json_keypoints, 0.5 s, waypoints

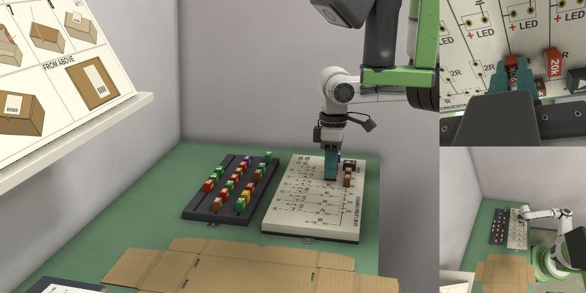R 537 -349 22, 0 0 -100, 1 -100 0, 15. Base. Camera 439 1061 530, 25 -92 -30, -96 -26 0
{"arm": {"points": [537.8, -349.0, 141.6, 537.3, -332.0, 21.5, 537.6, -366.6, 21.6]}, "base": [0.0, 0.0, 0.000]}

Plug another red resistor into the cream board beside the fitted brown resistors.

{"arm": {"points": [537.7, -348.9, 133.9, 537.3, -339.2, 13.9, 537.5, -359.2, 14.0]}, "base": [0.1, 0.0, 0.000]}
